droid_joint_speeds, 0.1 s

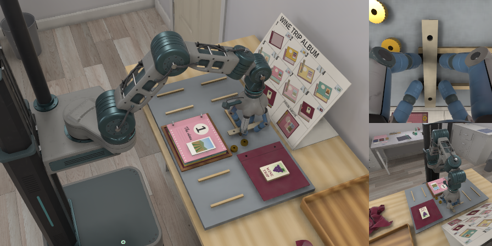R joints 57 -50 34 85 0 61 -52, 593 -193 45, 0 0 -100, 70 72 0, 43, tips 0 -31 157, 31 0 157, 0 31 158, -31 0 157. Torso joints 504. Base. Camera 59 -1006 1111, 23 63 -74, 94 -35 0

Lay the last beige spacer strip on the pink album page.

[0.00, 0.00, 0.00, 0.00, 0.00, 0.00, 0.00, 0.87, 0.000, 0.000, 0.000, 0.000, 0.000, 0.000, 0.000, 0.000, 0.000, 0.000, 0.000, 0.000, 0.000, 0.000, 0.000, 0.00]
